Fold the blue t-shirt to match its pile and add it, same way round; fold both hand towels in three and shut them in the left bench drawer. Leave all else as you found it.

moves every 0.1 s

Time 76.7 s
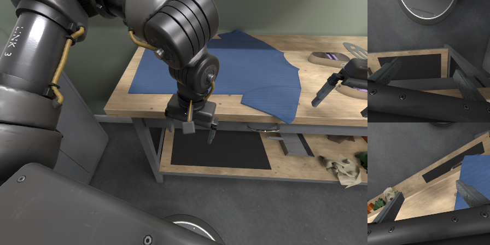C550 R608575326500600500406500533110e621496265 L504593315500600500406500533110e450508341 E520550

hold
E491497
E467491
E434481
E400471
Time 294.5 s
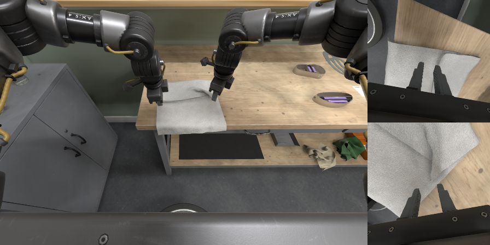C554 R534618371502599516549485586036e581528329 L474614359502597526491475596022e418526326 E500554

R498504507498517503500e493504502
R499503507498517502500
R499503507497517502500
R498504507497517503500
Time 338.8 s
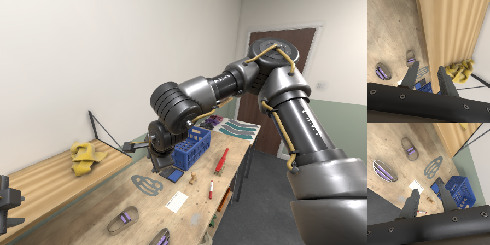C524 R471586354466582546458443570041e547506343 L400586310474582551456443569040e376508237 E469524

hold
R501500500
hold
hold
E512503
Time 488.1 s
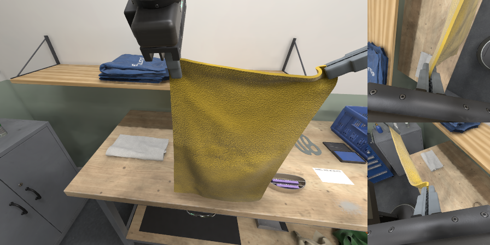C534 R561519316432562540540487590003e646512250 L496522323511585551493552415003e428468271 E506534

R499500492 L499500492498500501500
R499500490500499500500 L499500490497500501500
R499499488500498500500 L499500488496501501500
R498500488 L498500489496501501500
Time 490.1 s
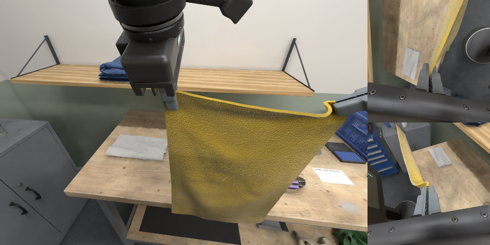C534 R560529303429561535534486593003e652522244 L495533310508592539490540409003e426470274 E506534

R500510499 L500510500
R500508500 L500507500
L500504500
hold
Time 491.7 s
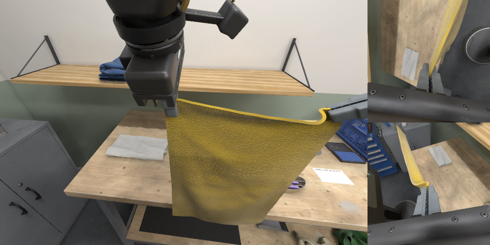C534 R560532303429561535534486593003e653524244 L495535310508592539490540409003e426471276 E506534

hold
hold
hold
hold
R500500507500501499500 L501500507502500499500
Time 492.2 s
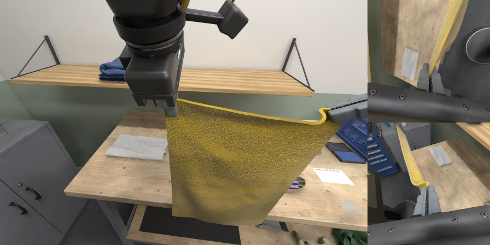C534 R560532304429561535534486593003e653524244 L495535311508592539490540409003e426471277 E506534

R501500515 L502499515505500499500
R502500524501502499500e495493508 L502500525507500498500e502501502
R503500531502503500500e495492509 L503500531509500498500
R504500532502503500500 L504500532510500498500
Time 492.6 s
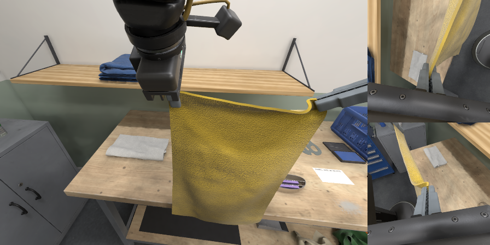C534 R560532314431561538537485592003e651521248 L496535321510587549491550414003e427471278 E506534

R504501532502503499500 L504501531510500498500
R504504530503503499500 L503505529509500498500
R503508528503503499500 L503509528508500498500
R503514527504503499500 L503514528508500498500
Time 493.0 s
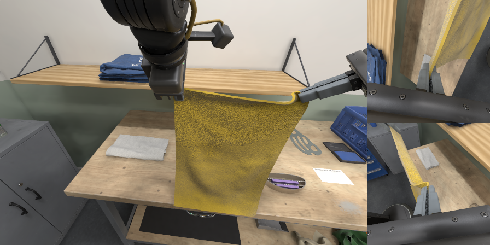C534 R562535326433561543540481590003e649520254 L497538334512580559493560420003e428473283 E506534

R503519527504503499500 L503518527508500498500
R504522526504504499500 L503522526508500498500
R504523526504504499500 L503523525508501498500
R503523525504503499500 L503523525507500498500
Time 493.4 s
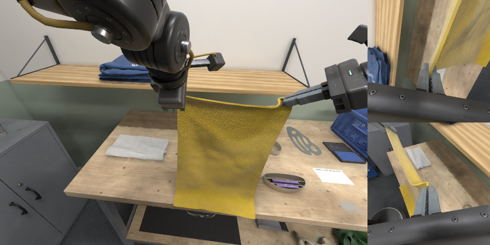C534 R563544338436559549544476587003e648523258 L498547345515573567494568427003e430478291 E506534

R503522524505502499500 L503521524506500498500
R503521523505502498500e499506508 L503521523505500498500e508512516
R503522523506502497500 L502522522505500499500
R502521522506501497500 L502522522505500499500
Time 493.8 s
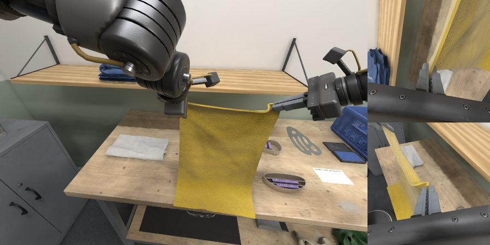C534 R564553347439557555545468584003e648526263 L499557354515568572496573432003e433484299 E506534

R502523522506501498500 L502523522505500499500
R503524522506501498500 L502523522505500499500
R503524522506501497500 L503523522505500499500
R503522521506501497500 L503522522505500499500
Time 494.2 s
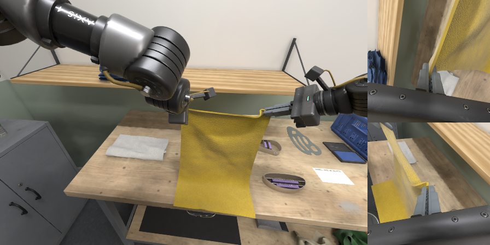C534 R565563357442555560544460580003e647531267 L501566364516563576497578437003e436491307 E506534

R503522522506502497500 L502522521505500499500
R503522522506501497500 L502523521504500499500
R502522522506501496500e496508512 L502523523503500499500
R503522522505500496500e495506512 L502522523503501499500
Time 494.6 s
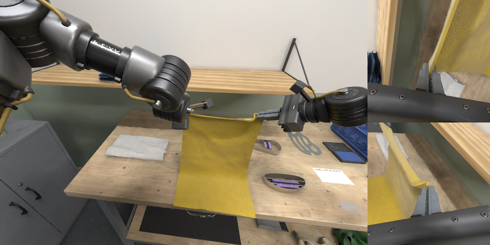C534 R566573366445553565543451576003e646535273 L502576373517559579497581441003e439500314 E506534

R503522522505500496500 L502522522
R503522523505500496500 L502522522502500499500
R503522523506500496500 L502521522502500499500e505520512
R503521523506500496500 L503522522503500499500
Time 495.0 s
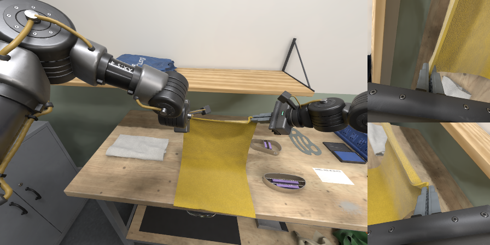C534 R567582376447551568539444572003e643539279 L503585383518556581498582443003e440509320 E506534

R503521522505501495500 L503522523
R502521522505501495500 L503521523502500499500
R502522523505500496500 L502521523502500499500
R503521524505500496500 L503521523
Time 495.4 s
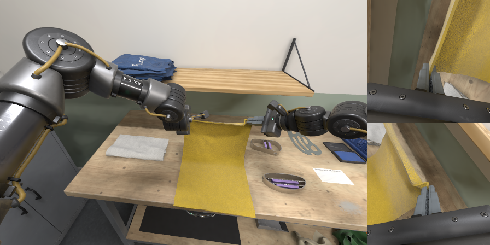C534 R568591386451549572536436568003e640544285 L504595393518554582499584445003e441518325 E506534

R504521523504500496500 L503521523
R503521523503500496500 L503522523e499527510
R503522523502500496500 L503522523e498530510
R502521524501500496500 L502522524e502527508
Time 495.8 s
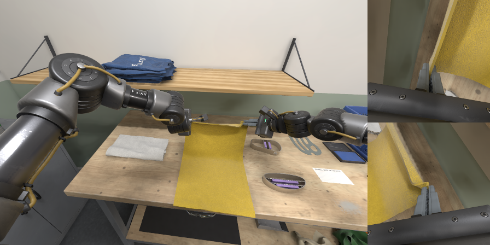C534 R569600396453549573532432566003e635549292 L505604403518554582499584445003e442529329 E506534

R502521524501501497500 L502521524e506524506
R503520524502501496500 L503520524500501500500e506525506
R504520524502500496500 L504519524e505530507
R504517525502500497500 L504517524500500500500e506529505
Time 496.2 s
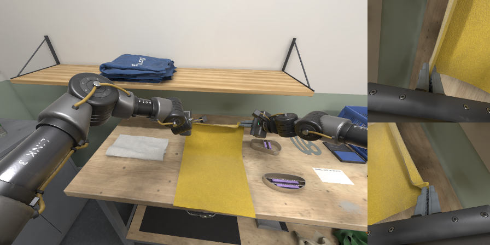C534 R570609406456550574529429565003e628554299 L506612413518555582498583445003e444540332 E506534

R503516526502501497500 L503516525e510526503
R503515528501502497500 L503513526e514521501
R504514528500503498500 L504512527
R504512529500503498500 L504510527
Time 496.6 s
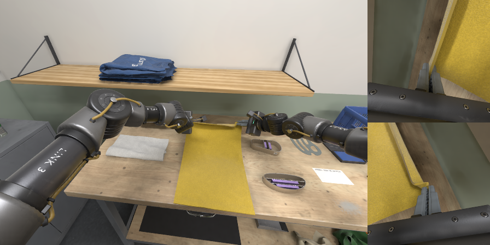C534 R572615418459551576528428563003e619559306 L507619424518555582498583445003e450550332 E506534

R504511529500503498500 L503510526501500499500e515529499
R503508525500503498500 L502507522
R502505518 L502505516501500500500
R501502509 L501500508
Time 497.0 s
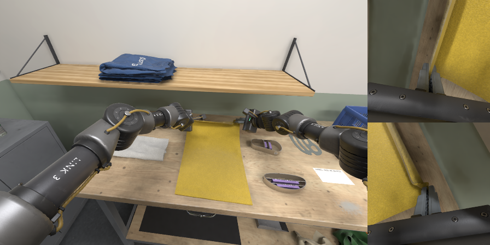C534 R573618427462552577529428563003e608563312 L508621432518554582498584445003e457560331 E506534

hold
hold
hold
hold
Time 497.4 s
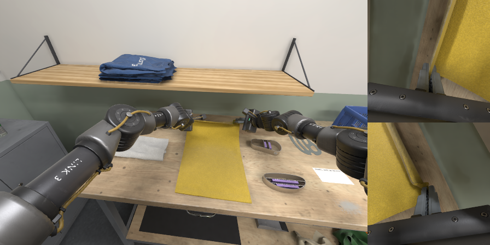C534 R573618427462552577529428563003e606564313 L508621433518554582498584446003e457560331 E506534

hold
L500500500501500500500
R500499496 L500499497500500500500
R499497491500497499500 L499498492497500501500
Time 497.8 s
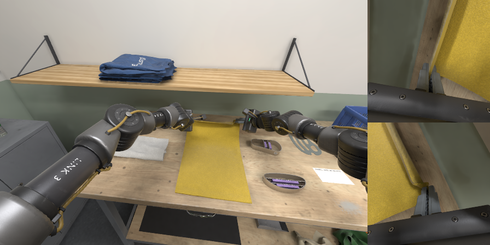C534 R573618426462552577528428563003e607564312 L508621432518554582498584445003e457560331 E506534

R498496483499494499500 L498496485494500502500
R498495475498491500500 L498495479491499503500
R497496470497489500500 L497495474489499503500
R497496468496487499500 L497494472488500504500
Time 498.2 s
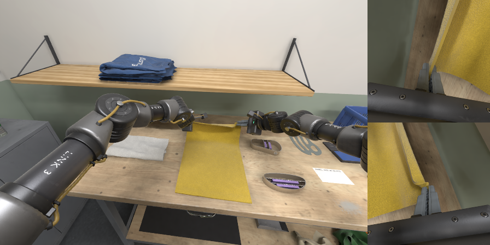C534 R572616416453554570519429568003e615560308 L507619423515565575496576435003e454553332 E506534

R496498468495486498500 L496496472486500504500
R495499468495486497500 L496498472485499504500
R495501468496486497500 L496499472486499504500
R495502469496487497500 L497502471487500504500
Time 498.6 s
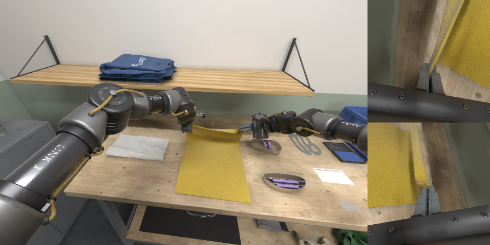C534 R570616403443560557503433574003e622554304 L506618411511578561492562422003e453546331 E506534

R496507469497487496500 L496505472487500503500
R495510470498486496500 L496509473486500503500
R496515470497486496500 L495511474486499503500
R496516472497487496500 L496512475487499503500
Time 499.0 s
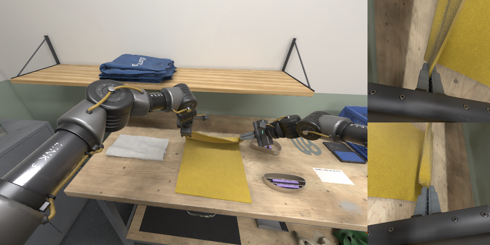C534 R569621391437565543485436575003e625552301 L504622400508589546491546412003e454544331 E506534

R497518473498488495500 L497515475487500503500
R497518476498489495500 L497516477488500502500
R496519477498490496500 L497519478488500502500
R496521478498490496500 L496522480487500502500
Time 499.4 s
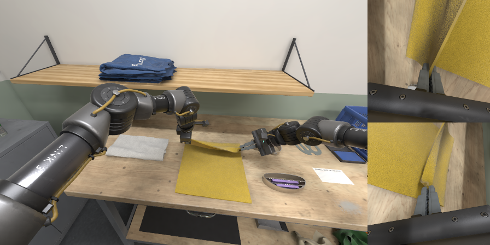C534 R568629381436570532470439573003e626552300 L503629391505595530490530405003e456546331 E506534

R497521481498491496500 L497521483489500502500
R498517486498493497500 L498517487492500502500
R499511491498496498500 L499512491494500502500
hold
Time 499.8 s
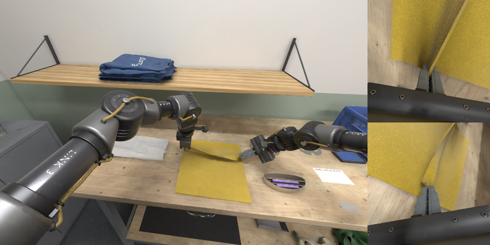C534 R567635375436573525462442572003e625553301 L503635386502598519489519402003e460550330 E506534

R500501499
hold
hold
R500501499500499499500 L499502499499500500500
R500504497 L499504498498500500500
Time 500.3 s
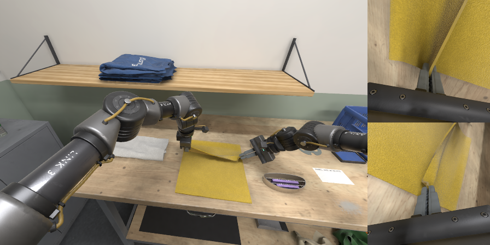C534 R567635375437573524461442572003e625553301 L503636386502598518489518402003e461551330 E506534

R500506496499498499500 L499506496496500500500
R501508495499497499500 L499507496496500501500
R501507496 L499507496496500501500
R501505496499499500500 L499505497497500501500
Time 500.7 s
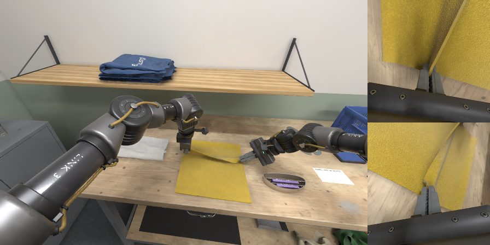C534 R567638373437574522458443571003e625554301 L502639384502599513489513401003e464553329 E506534

R500502497499499500500
hold
hold
R500500500
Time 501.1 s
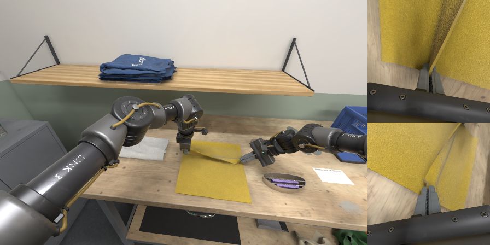C534 R567639373436574521458444571003e625554302 L502639384501599512489512401003e465554329 E506534

R500500500500500500515 L500500499500500500519
hold
hold
hold
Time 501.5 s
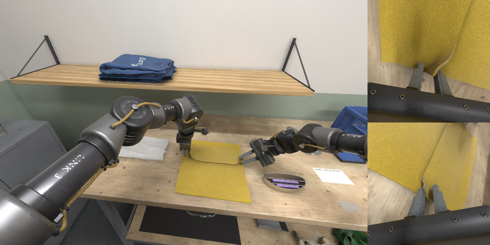C534 R567639373436574521458444571018e625554302 L502639384501599512489512401022e464554329 E506534

L500500499
R501499500
L500500499
L499500498
hold
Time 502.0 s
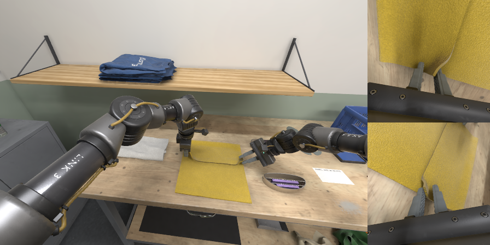C534 R568639373436574521458444571018e624554301 L502639384501599512489512401022e464553329 E506534

hold
L500500500
hold
hold
R504498499 L499500495499500500500
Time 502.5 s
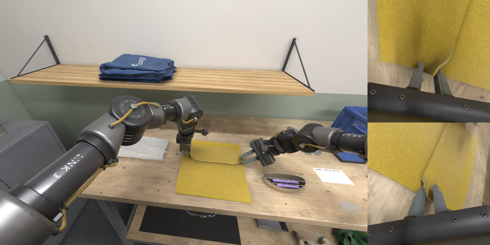C534 R568639373436574521458444571018e625554301 L502639384501599512489512401022e464553329 E506534

R508495497 L498501489498500500500
R512491494500501499500 L497500483498500500500
R513488492500502499500e509485491 L498499478498500500500
R513484491499505496500e510479489 L497498476498500500500
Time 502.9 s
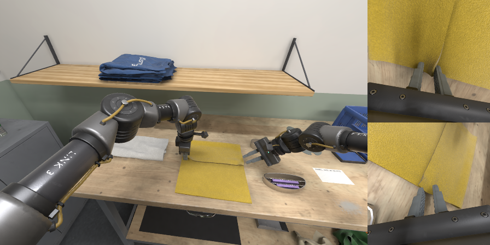C534 R572636371437575522458444572018e628551299 L501639377501600510489510401022e458552331 E506534

R510482489498507494500 L497498477
R506482487497509492500 L497497479
R504484486497510492500 L497496480
R500486485496511491500 L497494482e488488501
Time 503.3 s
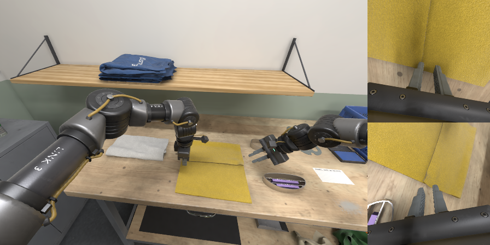C534 R575628366448581526462451578018e631541294 L500638368501600509489509401022e450550332 E506534

R498489483495511491500e501483495 L498492483e491484499
R494490481494511491500e499488497 L498489484e492487500
R493492481495510492500 L497489486
R492494483496508493500 L498489489
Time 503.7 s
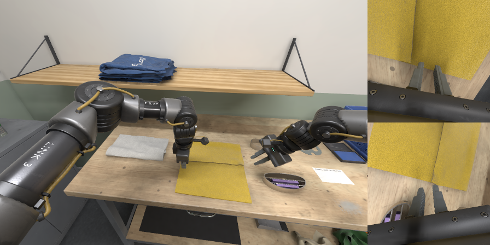C534 R574624358463589527470461587018e631535292 L499634362501600509489509401022e447544332 E506534

R493497487497506494500e495494503 L498492493e498489499
R496498493498504497500 L499495496
hold
hold
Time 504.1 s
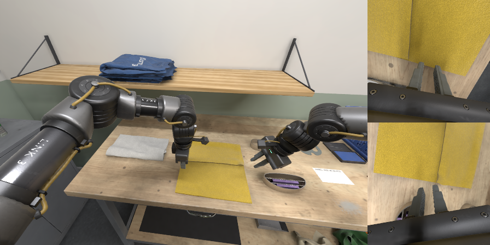C534 R572623355469591527474465590018e630534293 L499632360501600509489509401022e446541332 E506534

hold
R496501495498503498520 L499500495500500500516
R493502489496506496500 L498500489
R489503482494510494500 L497499483
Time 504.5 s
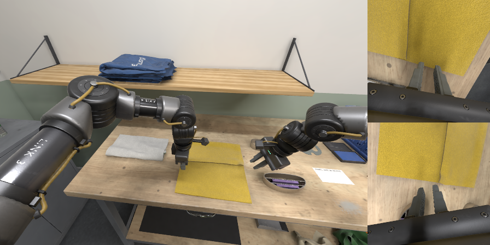C534 R571624353473593526477468592023e628533294 L499632358501600508489509401027e445541332 E506534

R487505477493513493500 L496500480
R487507475492514492500 L496500479
R488509476492514491500 L496500479e496493499
R489511476493513492500 L497501479e498489498
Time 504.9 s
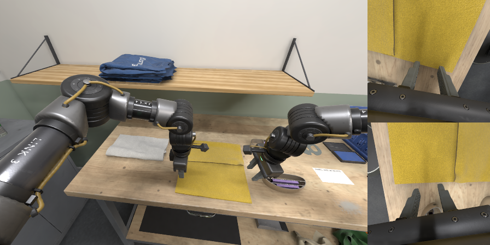C534 R566627343488597519492480598038e620530300 L497632349501600509489509401038e442540332 E506534

R489512477494511494500 L497503480e499494499
R490514477494510495500 L497505481e498500500
R490516478494509496500 L497507482
R492515482495508496500 L497507486
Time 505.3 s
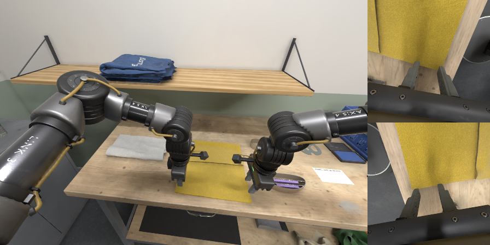C534 R562633334498599512506488599038e611530306 L496634341501600509489509401038e441539332 E506534

R494511488496506497500 L498505491
R497506493 L499503495
R499502497
hold
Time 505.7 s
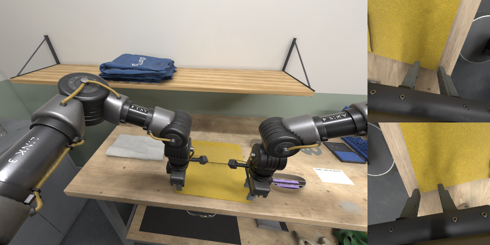C534 R560636330501600509511491599038e608532308 L496635339501600508489509401038e441540332 E506534

R500500500
L500500500
R500503500 L500502500
R500506499 L500505499
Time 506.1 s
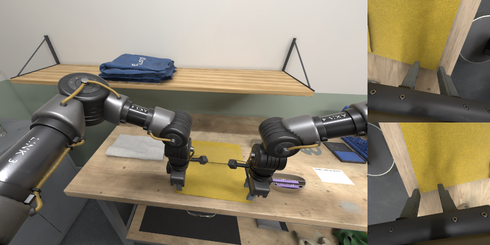C534 R560636330501600509511491599038e608532309 L496636339501600508489508401038e441540332 E506534

R500509498 L500509498
R500511497 L499512497
R501513497 L499513497
R501513497 L499513497
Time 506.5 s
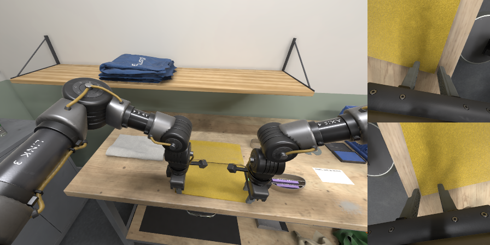C534 R560640329501600509511491599038e608536310 L496640338501600508489508401038e441543332 E506534

R500510497e505513501 L499511498
R500507498e504514501 L499508498
R500504499
hold
